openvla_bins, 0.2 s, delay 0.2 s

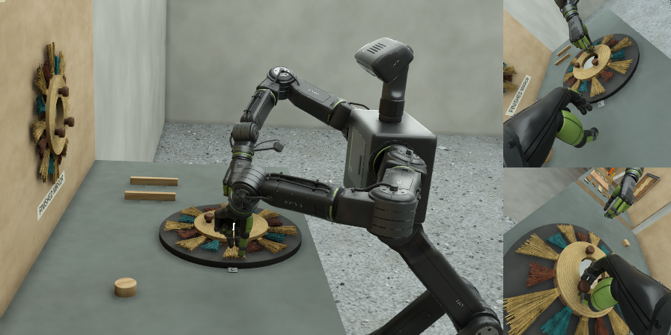R -28 118 1817, -6 95 32, -13 31 -94, 19, tips 15 30 124, 24 65 125, 6 64 125, -10 41 59, -21 39 53. L -33 186 1481, -6 95 31, 32 32 -89, 35, tips 16 -22 124, 23 -72 126, 7 -72 125, -10 -41 66, -21 -39 60. Base. Camera 1580, 6 -95 -31

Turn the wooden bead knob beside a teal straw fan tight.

129 128 128 126 161 139 12 128 128 128 128 128 128 128 128 128 128 128 127 128 129 127 128 128 128 128 128 128 92 128 128 128 128 128 128 128 128 128 128 128 128 128 128 128 128 128 128
